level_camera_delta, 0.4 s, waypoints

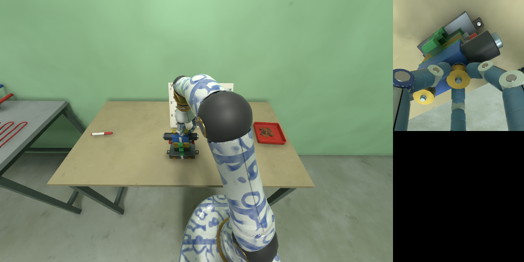R -55 531 480, -1 100 0, 44 1 -90, 22, tips 0 -19 146, 15 10 146, -18 10 147. Base. Head 0 48. Camera 732, 0 74 67, 100 0 0

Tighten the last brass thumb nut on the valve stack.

R500498501500520500485t500514493i481489489m520489489 B500500500
